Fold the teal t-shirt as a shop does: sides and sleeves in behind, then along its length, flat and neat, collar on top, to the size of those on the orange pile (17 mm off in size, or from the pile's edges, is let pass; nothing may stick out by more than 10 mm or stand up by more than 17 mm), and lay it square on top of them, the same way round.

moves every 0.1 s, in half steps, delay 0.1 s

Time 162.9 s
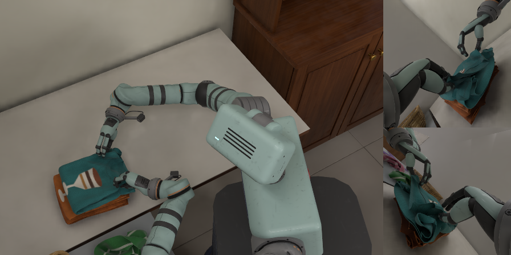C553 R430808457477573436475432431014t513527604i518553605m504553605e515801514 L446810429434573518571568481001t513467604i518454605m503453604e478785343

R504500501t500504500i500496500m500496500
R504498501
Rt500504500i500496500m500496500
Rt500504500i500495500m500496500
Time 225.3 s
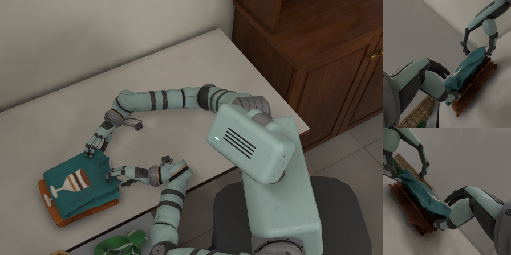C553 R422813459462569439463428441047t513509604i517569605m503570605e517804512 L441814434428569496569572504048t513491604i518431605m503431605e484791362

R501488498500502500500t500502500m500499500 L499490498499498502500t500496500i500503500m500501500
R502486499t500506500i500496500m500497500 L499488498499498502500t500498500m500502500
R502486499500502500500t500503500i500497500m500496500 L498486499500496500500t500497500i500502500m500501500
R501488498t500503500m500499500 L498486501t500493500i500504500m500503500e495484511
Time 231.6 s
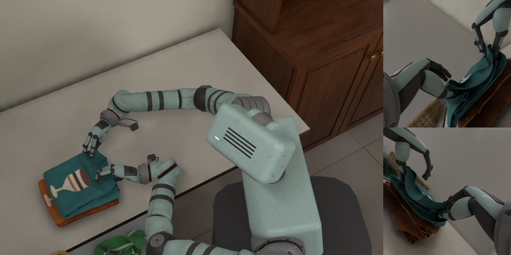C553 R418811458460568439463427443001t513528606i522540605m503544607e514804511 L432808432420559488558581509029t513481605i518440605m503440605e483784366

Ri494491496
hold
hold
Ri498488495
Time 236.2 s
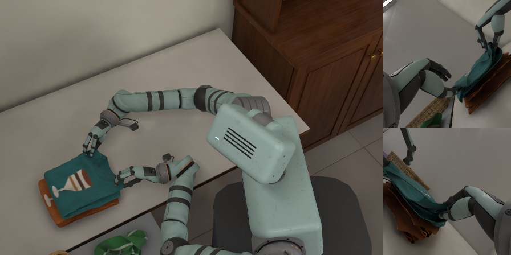C553 R418811458460568439463427443002t512528606i521541605m503544607e514803511 L447810430421558480556582514028t512481604i518440605m503440605e491797368

hold
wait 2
L502496499500502500500
Le487482502
Le481470507
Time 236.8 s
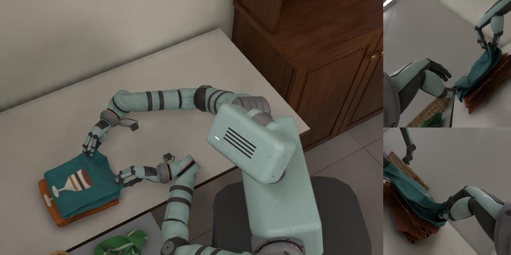C553 R418811458460568439463427443002t512528606i521541605m503544607e514803511 L447810430421558480556582514028t513481605i518440605m503440605e490796368

Le483468507
Le485470508
hold
hold
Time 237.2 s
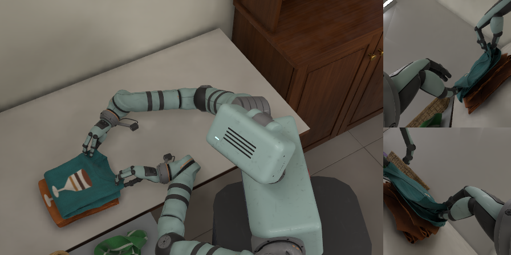C553 R418811458460568439463427443002t512528606i521541605m503544607e514804511 L447809430420557480556582514028t513481605i518440605m503440605e488791369

hold
hold
L506498500t500501500
L508498500t500502500i500499500m500499500
L510498501501502502500
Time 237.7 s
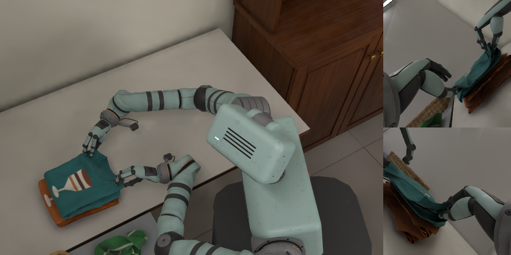C553 R418811458460568439463427443002t512528606i521541605m503544607e514803511 L447810431421558480556582514028t513481605i518440605m503440605e488792369

L510500501501504502500t500502500i500498500m500498500
L504504499500504500500e502504499
L501506498t500502500i500497500m500498500e502504499
L500510500500502500500i500498500
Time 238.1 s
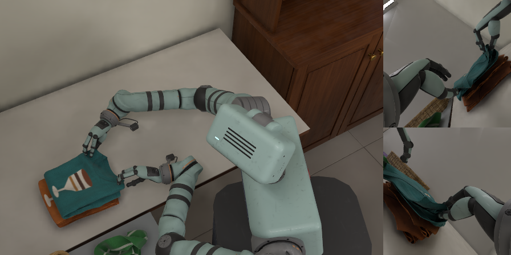C553 R418810458460568439463427443002t512528606i521541605m503544607e514803511 L448811431420557482556582513033t513483605i518438605m503438605e489793368

L498512501500504500500t500502500i500498500m500498500
L498510501500504500500e500502500
L498508499t500502500i500499500e502506499
L496504499500502500500e498500499
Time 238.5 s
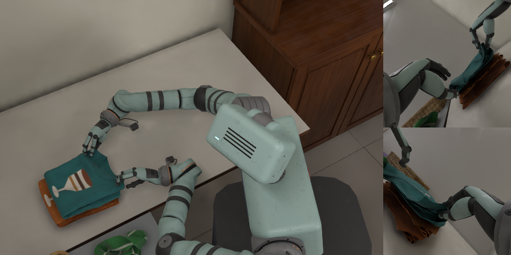C553 R418811458460568439463427443002t512528606i521541605m503544607e514804511 L447814432420557484556582511037t512485605i518436605m503436605e489794368

L492502498i500499500m500499500e497496497
L489500495500502500500e495494494
L487498494e493494494
L491498495500502500500e495496496
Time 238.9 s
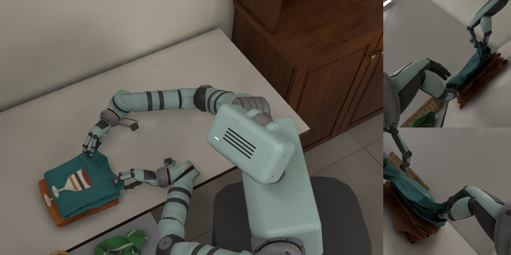C553 R418810458460568439463427443002t512528606i521541605m503544607e514804511 L445815431419557485556582510038t512486605i518435605m503435605e488793367

L493498496e497498497
Le501498498
hold
hold
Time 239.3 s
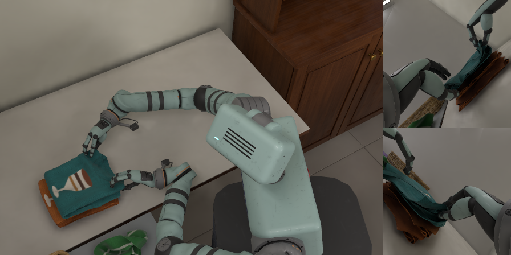C553 R418810458460568439463427443002t512528606i521541605m503544607e514803511 L443815431419557485556582510038t512486605i518435605m503435605e488793367

L502498499
hold
L501496498
L497496497
L495498494e499504496
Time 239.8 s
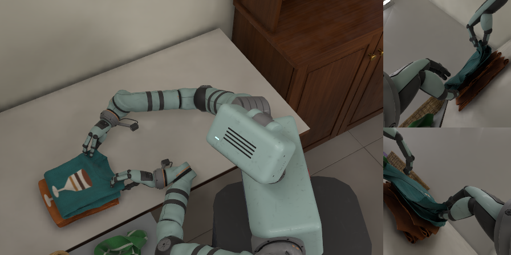C553 R418811458460568439463427443002t512528606i521541605m503544607e514803511 L443815431419557485556582510038t512486605i518435605m503435605e488793367

L492500491e500506494
L490500491e498500493
L490498493
L492496493
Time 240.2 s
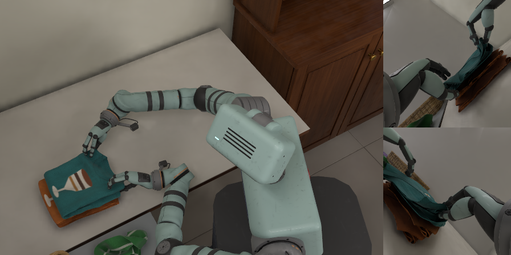C553 R418810458460568439463427443002t512528606i521541605m503544607e514803511 L441816430419557485556582510038t512486605i518435605m503435605e487794365

L493494496
L495494496
L497492495
L497488495
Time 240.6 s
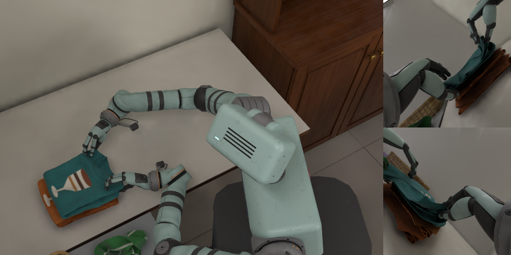C553 R418811458460568439463427443002t512528606i521541605m503544607e514803511 L439815429419557485556582510039t512487605i518435605m503435605e487793364

L495488496
L493488496
L493486496
L497486497
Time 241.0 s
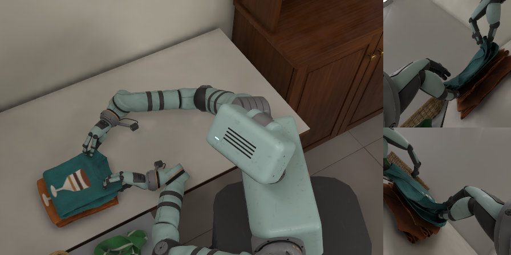C553 R418811458460568439463427443002t512528606i521541605m503544607e514803511 L437813429419557485556582510039t512487605i518435605m503435605e486791364

L499490498
hold
L501496498
hold
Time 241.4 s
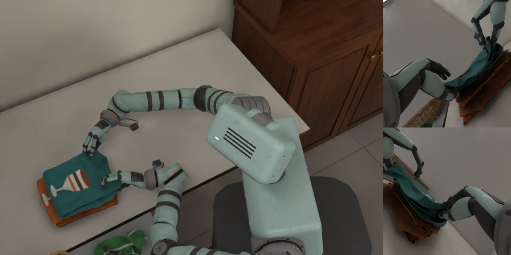C553 R418811458460568439463427443002t512528606i521541605m503544607e514803511 L437812428419557485556582510039t512487605i518435605m503435605e485791364

hold
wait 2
L503494497
L501492496t500499500m500501500
L499492498501500502500
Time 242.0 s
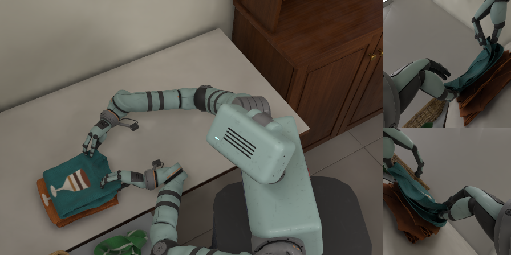C553 R418811458460568439463427443002t512528606i521541605m503544607e514803511 L437812428419557485556582510039t512486605i518435605m503435605e485791363

L499490498m500501500
L499490498499500502500i500501500
L497490495t500499500i500499500
L495492494i500501500
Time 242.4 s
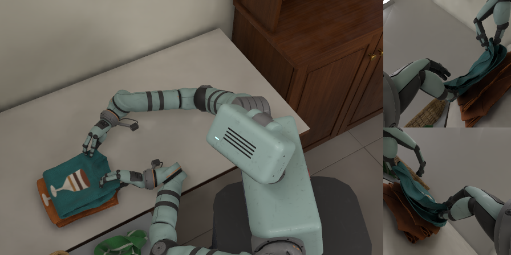C553 R418811458460568439463427443002t512528606i521541605m503544607e514803511 L436810428419556485555583510038t512486605i518435605m503436605e484790363

L495492494i500499500
L495492494i500501500
L495492496
L495494496
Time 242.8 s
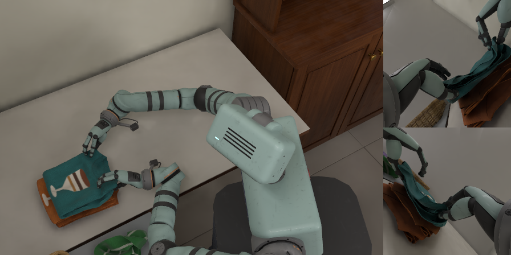C553 R418811458460568439463427443002t512528606i521541605m503544607e514803511 L434809427418556485555583510037t513485605i518436605m503436605e484789362

L495494494t500499500i500499500
L495494494i500501500m500501500
L495494494
hold
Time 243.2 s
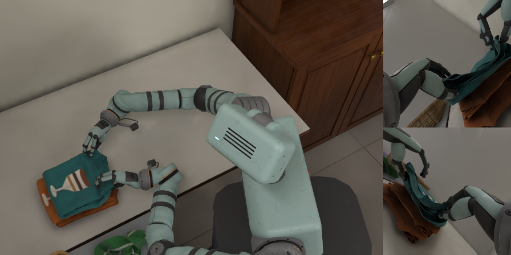C553 R418811458460568439463427443002t512528606i521541605m503544607e514803511 L432809427419556485555583510036t513485605i518436605m503437605e483788362

L499496498
hold
hold
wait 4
L503496497500504500500t500499500i500501500m500501500
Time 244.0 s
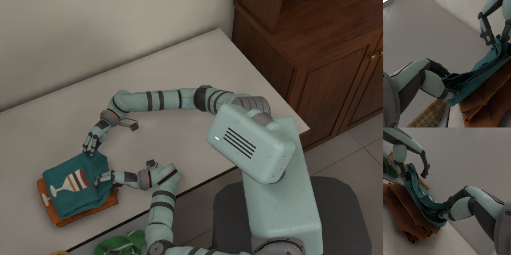C553 R418811458460568439463427443002t512528606i521541605m503544607e514803511 L432809427419556485555583510035t513485605i518437605m503437605e483788362

L503496497500506500500t500497500i500502500m500503500
L503498497500508500500t500496499i500501500m500501500e488484492
L504500499500512500500t500492499i500504500m500502500
L503500497500514500500t500496500m500504500
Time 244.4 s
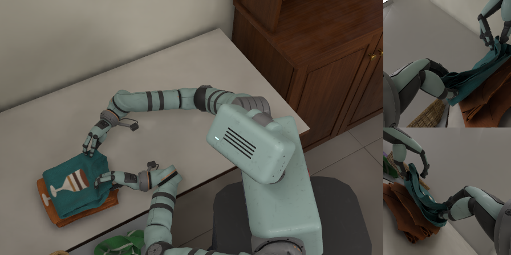C553 R418811458460568439463427443002t512528606i521541605m503544607e514804511 L432809427418556491556583506029t513481604i518439605m503439605e481785359

L505500497501514498500t500498500i500501500m500501500
L506502495501514498500t500495499i500503499m500503499
L506502495501512498500t500497500i500504500m500504500
L505500497501508498500t500497500
